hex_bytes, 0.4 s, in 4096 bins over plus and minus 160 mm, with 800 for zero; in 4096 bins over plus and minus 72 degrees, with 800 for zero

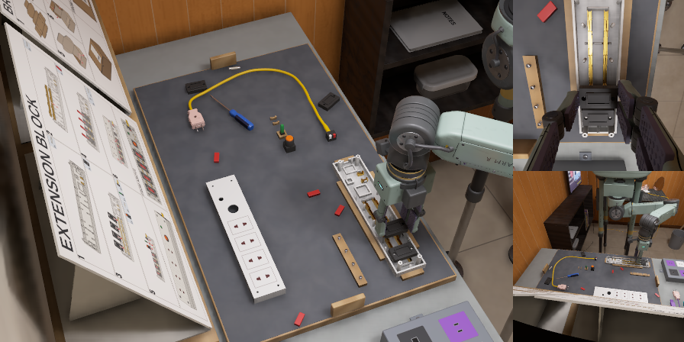R 222 1048 769, 0 100 0, 94 -1 34, 43. Base. Camera 1124, -2 76 65, 100 2 0

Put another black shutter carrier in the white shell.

8007F782A800800800B19800800800
